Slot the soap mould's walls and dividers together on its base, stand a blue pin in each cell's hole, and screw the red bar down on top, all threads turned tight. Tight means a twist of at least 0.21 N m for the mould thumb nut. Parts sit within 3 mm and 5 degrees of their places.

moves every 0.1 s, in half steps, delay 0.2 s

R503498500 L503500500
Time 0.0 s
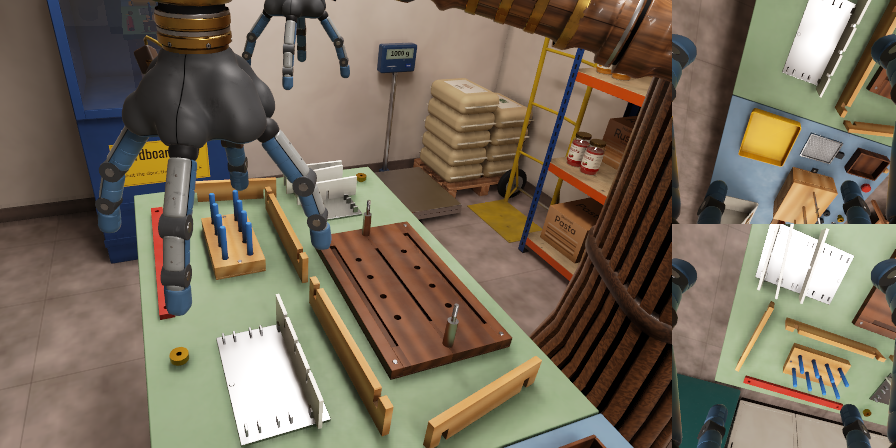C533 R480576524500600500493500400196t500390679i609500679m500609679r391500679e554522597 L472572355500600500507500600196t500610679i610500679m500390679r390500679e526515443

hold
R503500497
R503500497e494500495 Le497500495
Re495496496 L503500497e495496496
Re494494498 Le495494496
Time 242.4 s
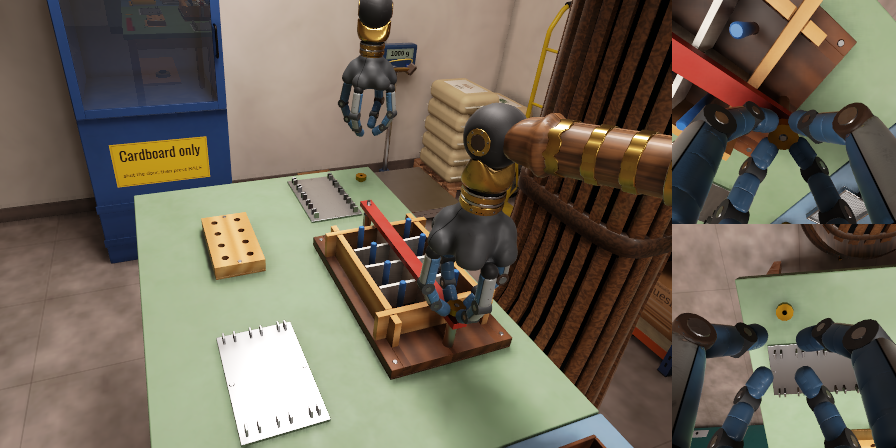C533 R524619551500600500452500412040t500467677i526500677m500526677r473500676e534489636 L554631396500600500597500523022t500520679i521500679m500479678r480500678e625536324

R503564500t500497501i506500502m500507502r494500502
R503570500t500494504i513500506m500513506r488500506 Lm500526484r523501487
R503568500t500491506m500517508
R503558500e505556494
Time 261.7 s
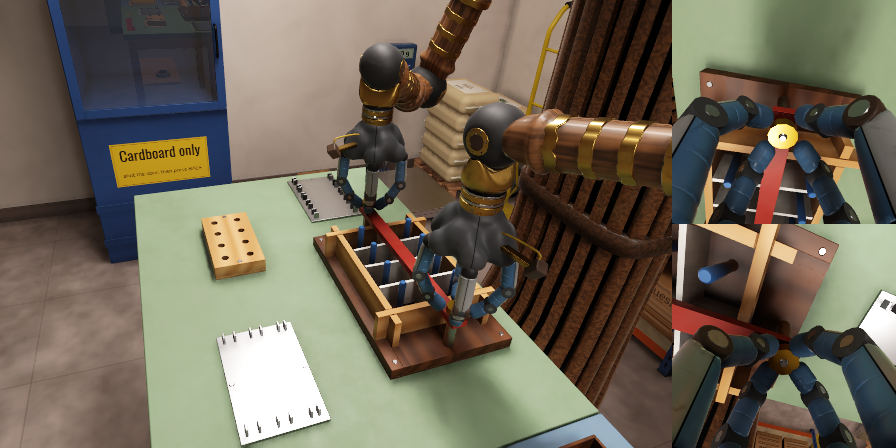C533 R523632476500600500506500600022t500480678i520500678m500521678r479500678e562596566 L553631395501600501485501401036t500528679i527500678m500473678r473500678e622532322

L502500501498398499500m500499500
L502500504497398500500
L502498504499400502500i501500500
L500498503500400500500m500499501
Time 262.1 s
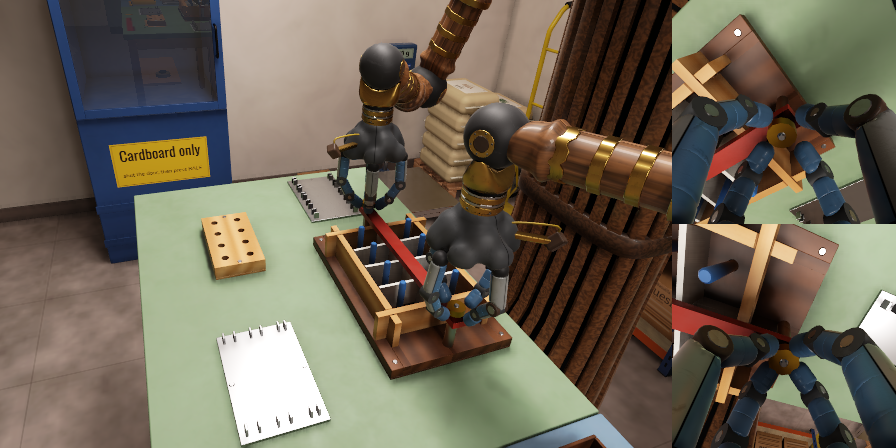C533 R523632476500600500506500600022t500480678i520500678m500521678r479500678e562596566 L553631395500600501559500419038t500529679i528500679m500472678r472500679e635550331

L502500501498400499500e536582575
L503500503497400500500
L502500504497398500500
L500498503498398499500
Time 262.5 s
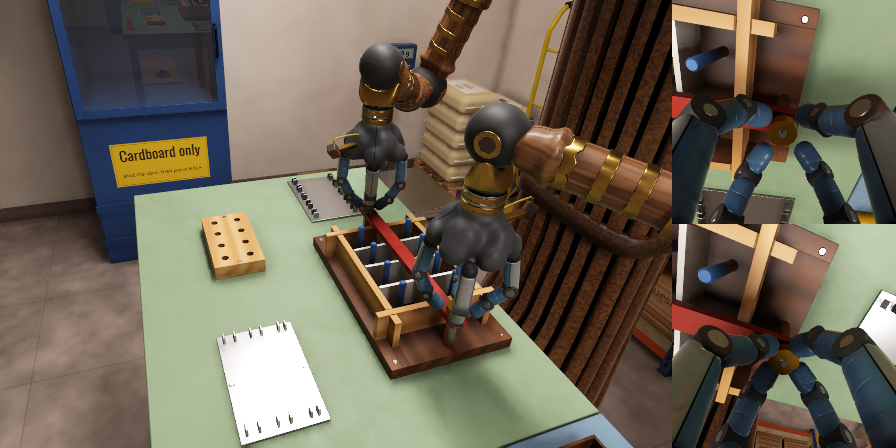C533 R523632476500600500506500600022t500480678i520500678m500521678r479500678e562596566 L553630395500600501599500483039t500529679i529500679m500470679r471500679e645567345

L500498503498400499500m500501500
L502502501497428500500t500494500i494500500m500507500r506500500
L503506503497468500500t500490500i489500500m500511500r510500500e500512516
L502504501t500496499i494500498m500506497r506500498
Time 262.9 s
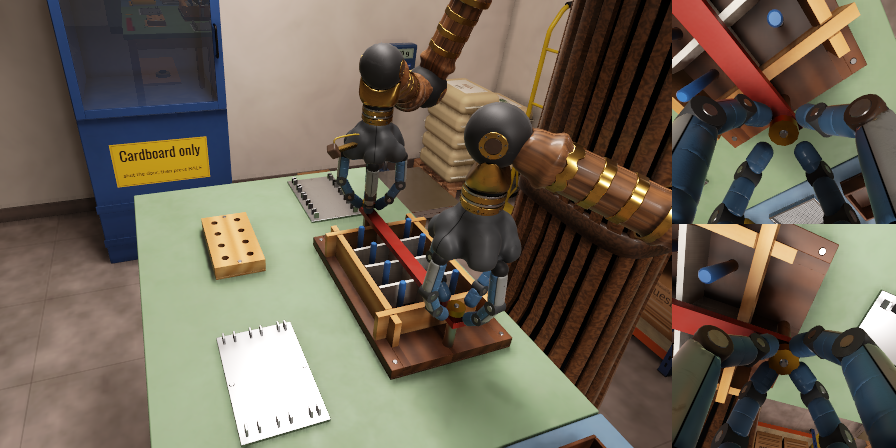C533 R523632476500600500506500600022t500480678i520500678m500521678r479499678e562596566 L553630395500600501582499558039t500529679i529500679m500470679r471500679e650582364

Lt500499500i499500500m500502499r502500500
Lt500498499i498500499m500502499r502500499
Lt500492497i489499496m500511496r510500496
L502500501500516500500t500486494i481499491m500519491r518500491e493478465
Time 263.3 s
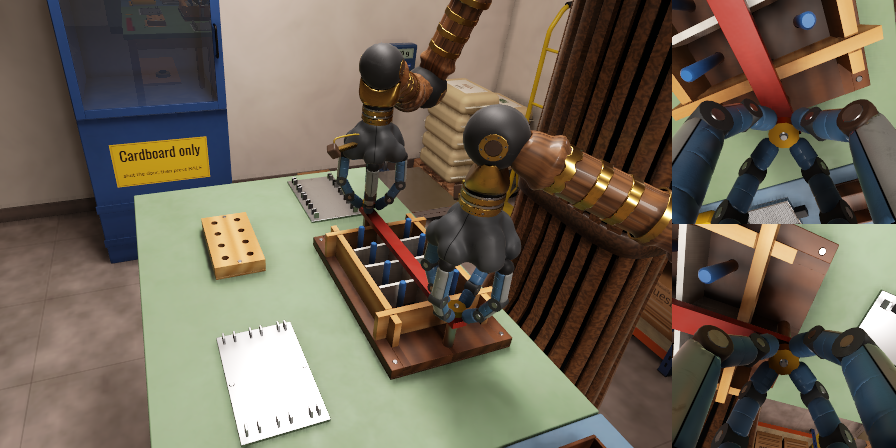C533 R523632476500600500506500600022t500480678i520500678m500521678r479499678e562596566 L553631395500600500572500569026t500524679i524501678m500478678r478500678e651584366

L502500501500540500500t500484492i477500488m500522488r521500488
L502498501500556500500t500489494i485501492m501515492r515500492
L503498500502566501500t500488494i483501491m501518491r517500491
L503498500502582501500t500486492i481501489m502520489r519499489
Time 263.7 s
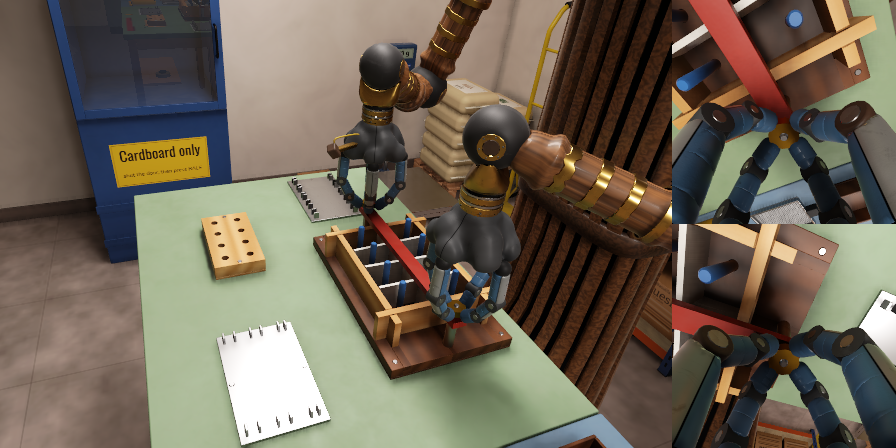C533 R523632476500600500506500600022t500480678i520500678m500521678r479499678e562596566 L553631395500600500582500558022t500521679i521500678m499480678r480500678e649580360

L502498501500596500500t500485492i479501488m501521488r520499488
L502498501500602500500
L503498500500600500500
L503498500500592500500e467440452
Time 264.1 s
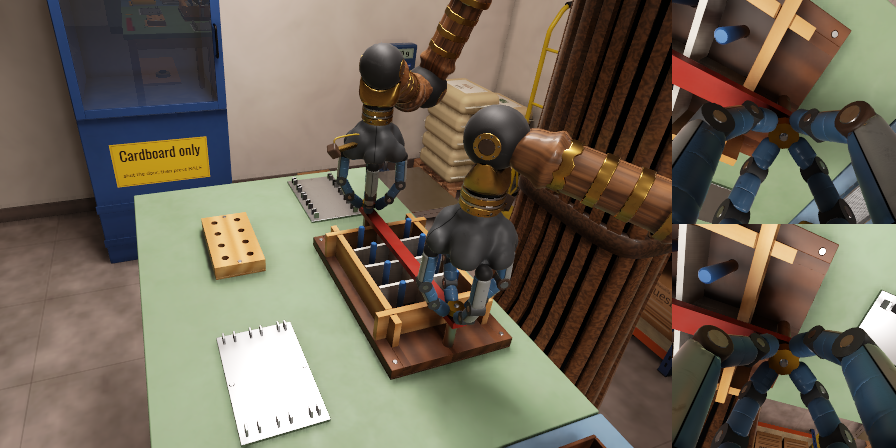C533 R523632476500600500506500600022t500480678i520500678m500521678r479499678e562596566 L553631395500600500600500501022t500521678i522500678m499480678r480500678e644567345

L503498500501584498500e473452464
L503498500501588498500
L503498500500596500500
Ri480499489r519500490 L503498500500602500500
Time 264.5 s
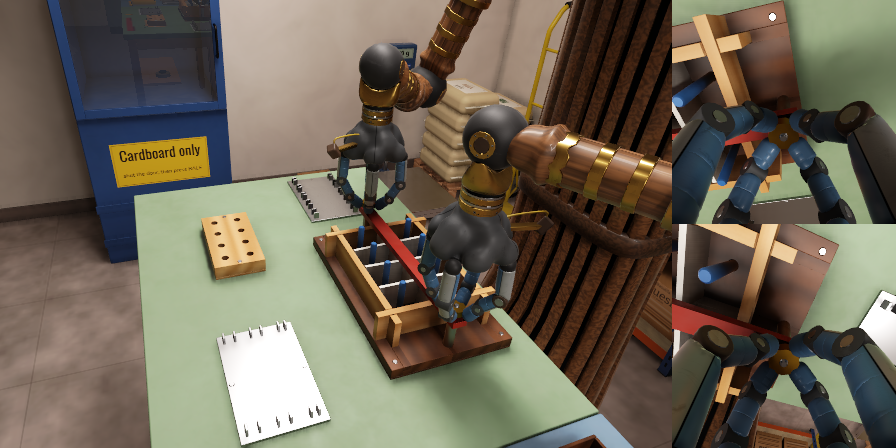C533 R523632476500600500506500600022t500480678i520500678m500521678r479499678e562596566 L553631396500600500577500436022t500521678i522500678m499480678r480500678e636553333

L503498500500602500500
L504498498500602500500
L504498498500602500500
L504498498500602500500i480502489m502522487r520500489e439422483
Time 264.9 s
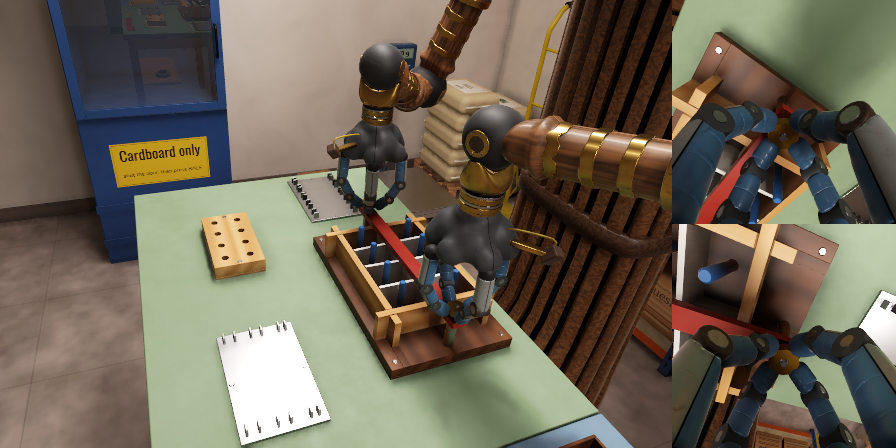C533 R523632476500600500506500600022t500480678i520500678m500521678r479500678e562596566 L553632396500600500512500401022t500521678i522500678m499480678r480500678e624536324

L504498498500602500500
L503498497500602500500
L503498497500602500500
L501498498500602500500
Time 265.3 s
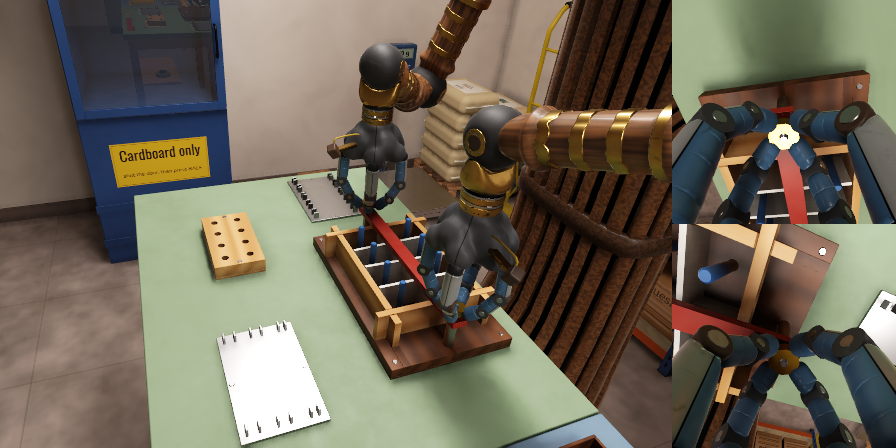C533 R523632476500600500506500600022t500480678i520500678m500521678r479500678e562596566 L553632396500600500439500421022t500521678i521500678m499480678r480500678e610519320

L501498498498602499500e429430513
L501498498498602499500
L501498498500602500500
L501498498500602500500
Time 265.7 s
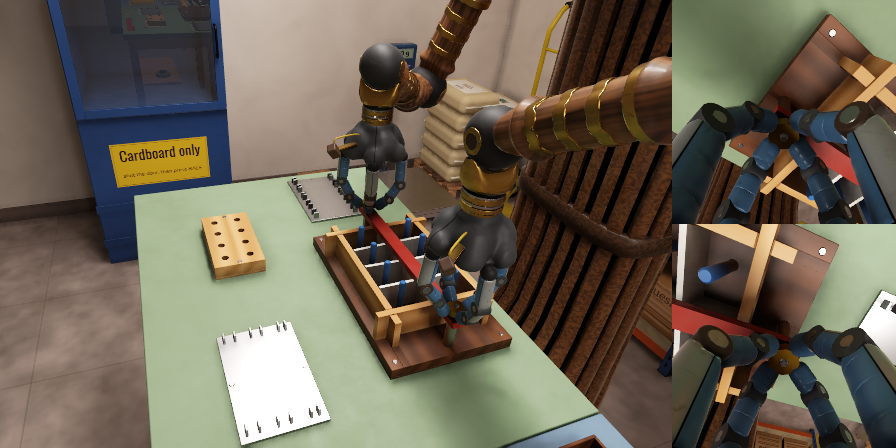C533 R523632476500600500506500600022t500480678i520500678m500521678r479500678e562596566 L553632396500600500401500487022t500521678i521500678m499480678r480500678e595502321

L501498498500602500500
L501496498500600500500
L501496498500596500500e440448541
L501498498500572500500e468472523
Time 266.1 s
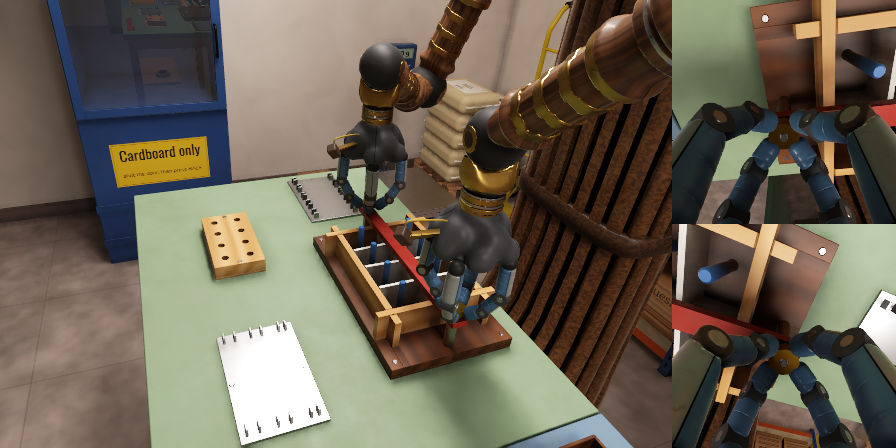C533 R523632476500600500506500600022t500480678i520500678m500521678r479500678e562596566 L554632396500600500420500560022t500521678i521500678m499480678r480500678e579487327

L501498498500534500500
hold
hold
R503494500t500510494i485499491m500484491r514500492 L500496500t500489494i485502492m502517490r516499491
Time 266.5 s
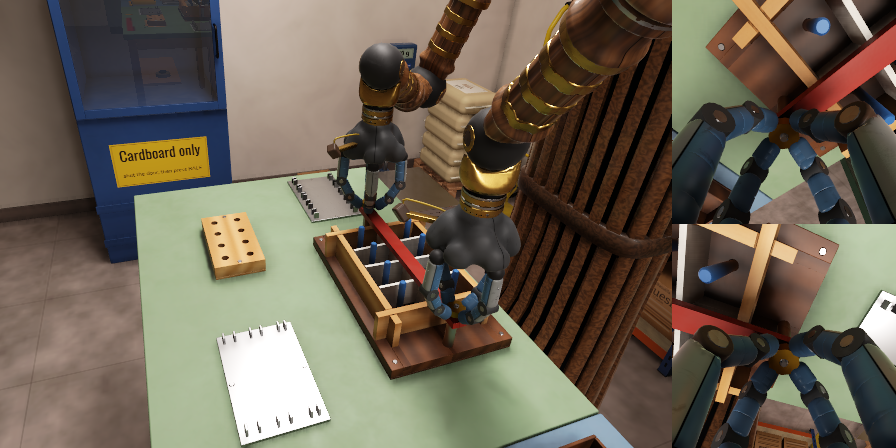C533 R523632476500600500506500600022t500480678i520500678m500521678r479500678e562596566 L554632396500600500461500592022t500521679i521500678m499480678r480500678e571480333

Rt500504498i495500497m500494497r505500497e491498498 L500494500t500496498i495501497m501506497r506500497
R503492500t500499500i501500500m500501500r499500500 Lt500501500i501500500m500499500r499500500
R504492501500492500500t500499500i501500500m500501500r499500500 L500494500500492500500t500501500i501500500m500499500r499500500
R503494503500454500500t500498500i501500500m500501500r498500500 L502494501500456500500t500502500i502500500m500498500r499500500e532522477
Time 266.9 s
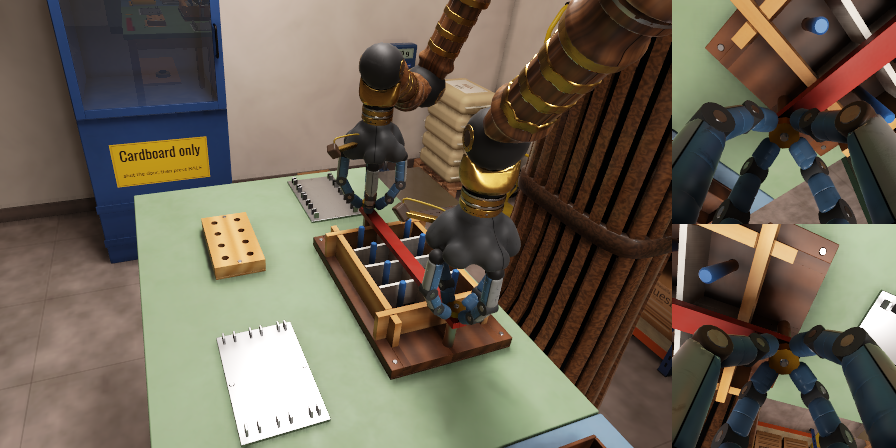C533 R523631476500600500506500600023t500479678i521500678m500522678r478500678e561595567 L554631396500600500461500592023t500522679i522500678m499479678r479500678e571480333

R500498503500412500500t500498500i501500499m500501499r498500500 L503496500499418502500t500502499m500498499r499500499
R502500501498394499500t500494500i505499499m500505499r494500500e406450544 L503498500499402502500t500505499i506500500m500494499r495500499
R502500501498392499500t500494500i506499500m501506500 L502500501500398500500t500505499i506500500m500494500r494501499
R500500503498392499500m501506500 L500500503500398500500t500504500i504500500m501495501r494501500
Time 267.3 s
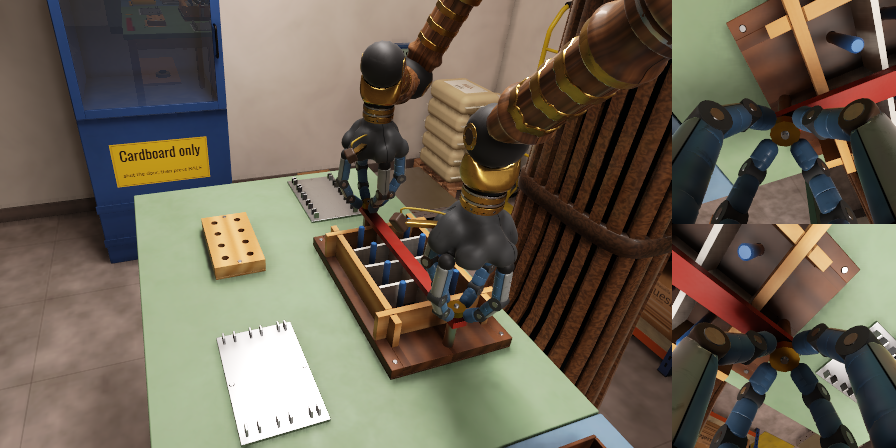C533 R523631476499600501462499592029t500476678i524501679m499525679r476500679e553592570 L554631395500600500426500568029t500526679i524500679m499477678r476500679e578485328

R500498503498392499500m500502501 L502500504500400500500r497500501
R500498503498392499500i501500500e403424523 L503500503499400502500t500500501e571578481
R500500503498392499500 L503500503499400502500
R500500503500392497500 L502498501500400500500r501500500
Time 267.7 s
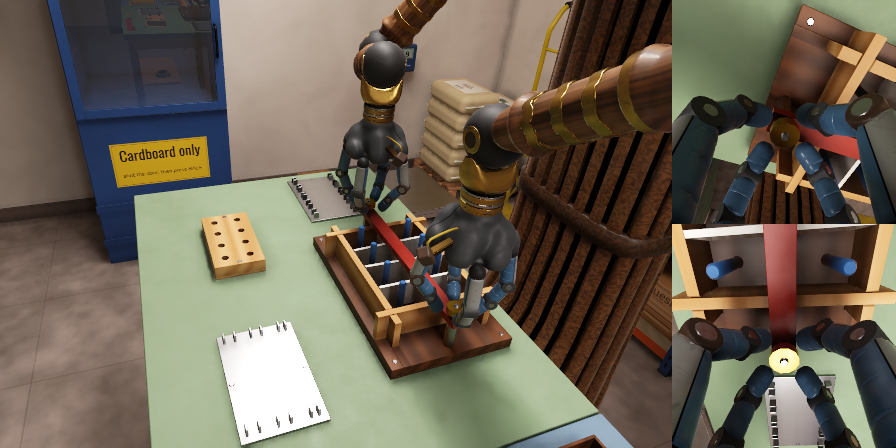C533 R523631476499600500406499534040t500471678i529500679m500530679r472500678e532578578 L553631395500600501400501496039t500530678i529500679m500471679r470500679e594500321

R500498503500392497500 L502498501498398499500
R500498503500392497500e421414494 L502500501497398500500
R499500504498392499500 L502500504499400502500
R500500503498392499500 L502500504499400502500
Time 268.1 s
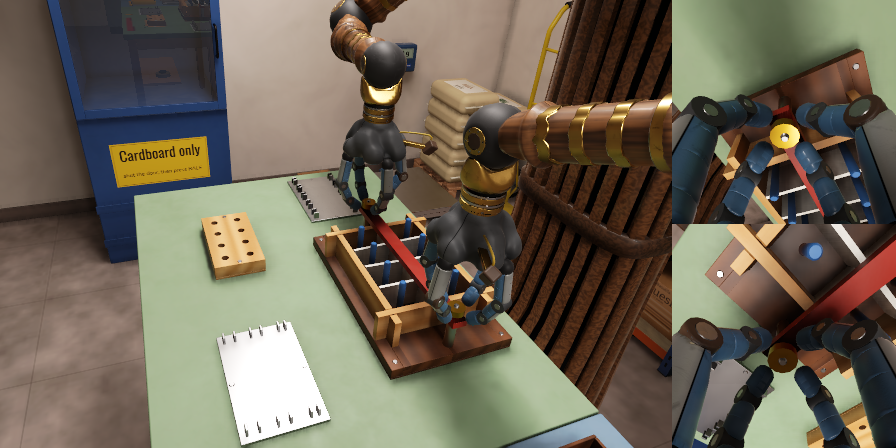C533 R523631476499600500412500453039t500470678i530500679m500529679r471500678e512561579 L554631395501600501432501427039t500529679i529500679m500471679r471500679e610516319

R502498504500392497500e435414475 L503500503498400499500
R502498504500392497500 L502498501500400500500
R500498503498392499500 L502498501499398502500e556586539
R500498503500392500500 L500500503497398500500
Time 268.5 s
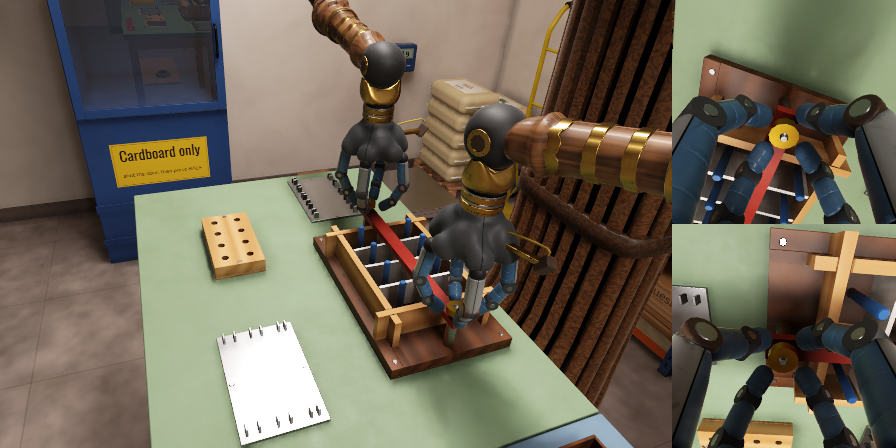C533 R523631476500600500476500403039t500470678i530500679m500529679r471500678e497542575 L554631395501600501502501400039t500529679i529500679m500471679r471500679e624534323

R500498503500392500500 L500500503498400499500
R500498500500392497500e461418449 L502500504500400500500
R500500503501394498500 L503500503499400502500
R500498503500394500500 L502498501497400500500
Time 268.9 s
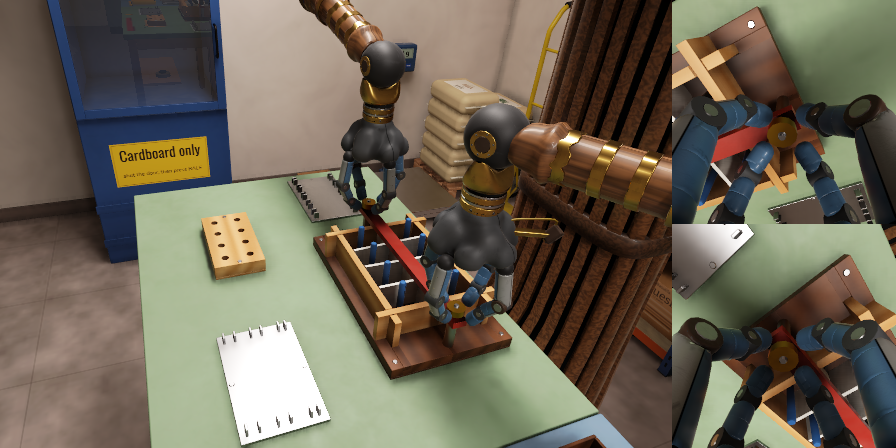C533 R523631476500600500556500417039t500470678i530500679m500529679r471500678e487524566 L553631395500600501572500431039t500529679i529500679m500471679r471500679e636552332

R502498501498392499500e477422444 L500498503498400499500
R500498503500392500500 L502500504498398499500e529578584
R500498503500392500500 L503500503498398499500
R502498501501392498500 L502498501497400500500
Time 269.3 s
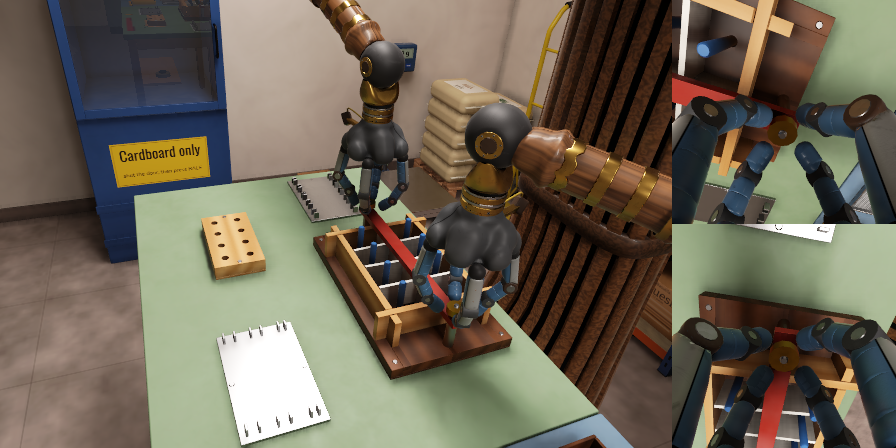C533 R523631476500600500599500485039t500470678i530500679m500529679r471500678e480507554 L553631395500600501600500501039t500529679i529500679m500471679r471500679e646569347

R502498501501392498500 L500500503497408500500t500497500i498500500m500502500r503500500
R500498503500392500500e500430425 L500502503500442500500t500494500i492500500m500508500r508500500
R500498503498392499500 L502504501i490500500m500510500r510500500e496504505
R502498501500392500500 L502504501t500494500i495500500m500505500r505500500e494490485
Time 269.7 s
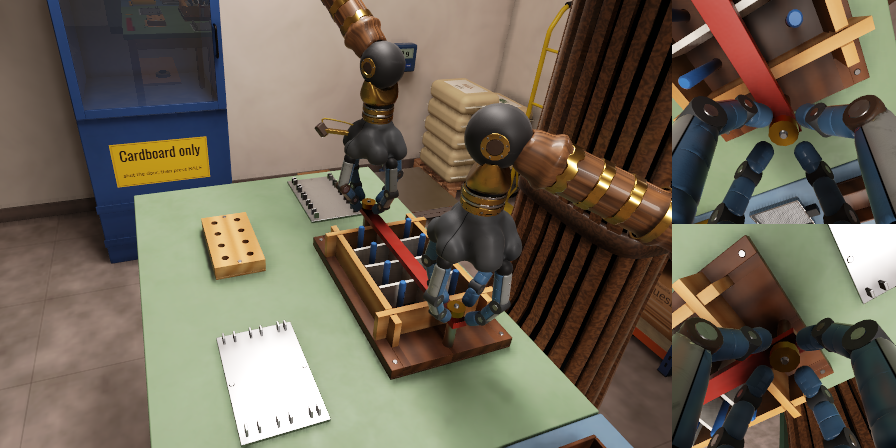C533 R523631476500600501578500563039t500470678i530500679m500529679r471500678e478492539 L553631395500600501575500566037t500528679i528500679m500472679r472500679e651583366

R502498501500400500500t500502500i498500500m500497500r502500500 Lt500498499i499500499r501500499
R502502501501438498500t500508500i492500500m500491500r508500500e507476464 Lt500493496i491500495m500508495r508500495
R502504501t500504500i497500500m500498499r502500500 L503500503497508500500t500488493i482500490m500516491r517500491
R502504504500498500500t500504498i493500497m500493496r507500497e497512510 L503500503497544500500t500484491i476500486m500521487r521500488
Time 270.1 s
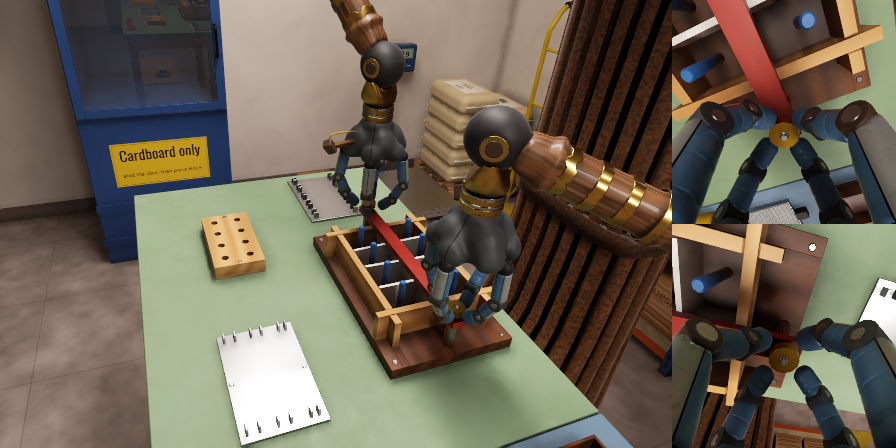C533 R523631476499600500512500599037t500471678i529500679m500528679r472500679e480478522 L553631395500600501573500569027t500524680i524500679m500477679r477500679e651584366

Rt500509496i485500493m500485493r514500493e498508509 L502498501500582500500t500485492i477500487m500520488
Rt500514493i479500489m500478489r521500489 L502498501500600500500t500487493i478502488
R502498501500506500500t500511495i485500492m500483492r517501491 L503498500500602500500m503520489r519498489
R502498501500534500500t500507497i489500495m500487494r513501494e491528545 L503498500500592500500i479503488
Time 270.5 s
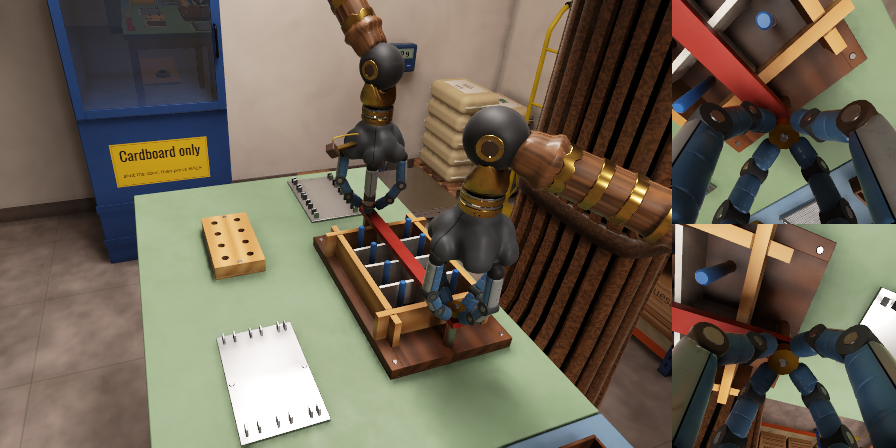C533 R523632476500600500509500600023t500478677i521500677m500521677r478499677e480479523 L553632396500600500594500534023t500522678i522498678m498479678r479501678e649578358

R502498501500564500500 L503498500501580498500
R502498501499580502500t500508495i487500493m500485492r515500492 L503496500501578498500
R502500501499594502500t500510495i484500492m499483491r517500491 L503498500502588501500
R502500501499604502500t500511493i482500490m499480489r519500489 L503498500502598501500i479504488m504520488r519497489e455426444
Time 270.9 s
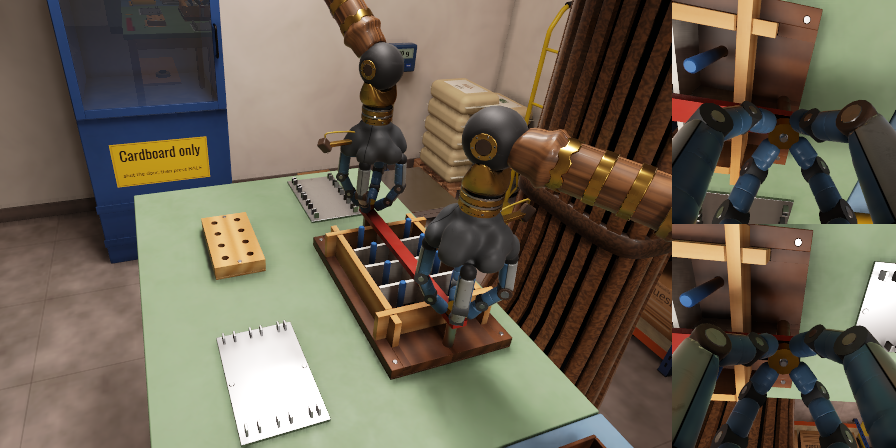C533 R523632476500600501541499591023t500479678i521500677m500521677r478500678e479485530 L553632396500600500595500468023t500521678i522498678m499479678r480501678e642563341

R502498501500608500500 L503496500500604500500
R502498501500608500500i482501490 L503496500500604500500
R502498501499608502500t500511494 L503498500500604500500
R502498501499608502500e519570558 L504496498500604500500i479505488m504520488
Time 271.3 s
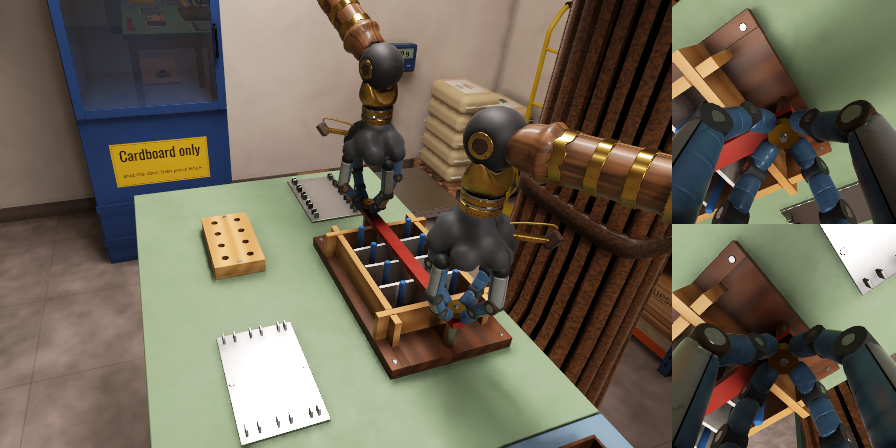C533 R523632476501600501594499535022t500479677i521500677m500520677r479500677e479499546 L553632396500600500549500413023t500521678i522498678m499479678r480500678e633548329

R502498501499608502500 L504496498500602500500
R502498501502608501500 L504498498500602500500
R502498501502608501500 L504496498500604500500
R502498501499608502500 L503496497498604499500e430422493
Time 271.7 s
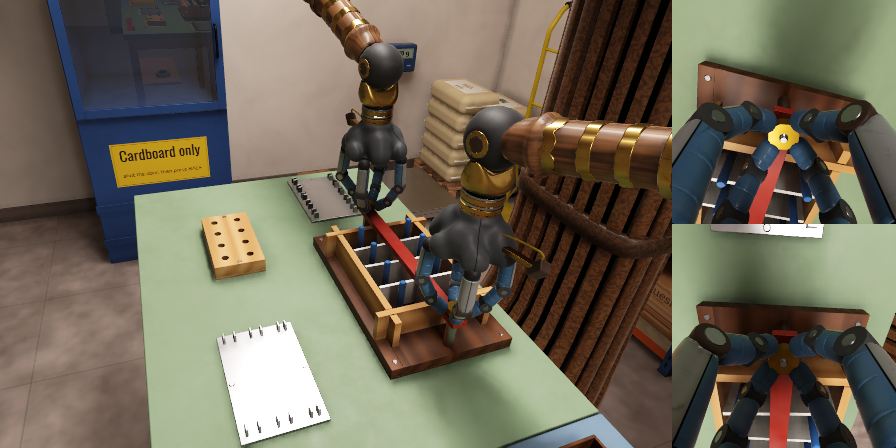C533 R523632476501600500589499455022t500479677i520500677m500520677r479500677e483515560 L553632396500600500474500403023t500521678i522499678m499479678r479500678e620530322

R502498501499608502500 L503496497498604499500i479505488m505520488r519496489
R502498501502608501500e544576534 L503496497500602500500
R502498501502608501500 L503496497500602500500
R502498501502606501500 L503496497500600500500
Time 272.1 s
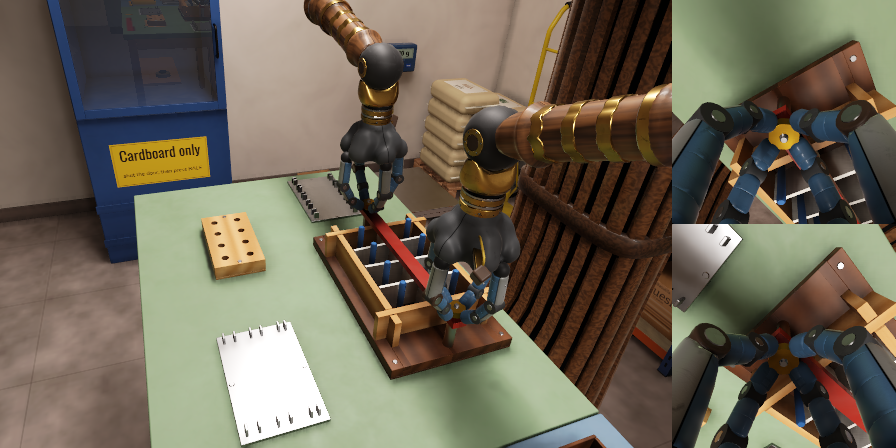C533 R523632476501600500526500404022t500479677i521500677m500520677r479500677e492533572 L553632396500600500413500450023t500521678i522499678m499479678r479500678e605513320

R502498501500596500500 L501496498498592499500
R502498501499586502500e544556513 L501496498498584499500
R503498503500590503500e538546508 L501496498500586500500
R503498503502600501500 L501496498501594498500
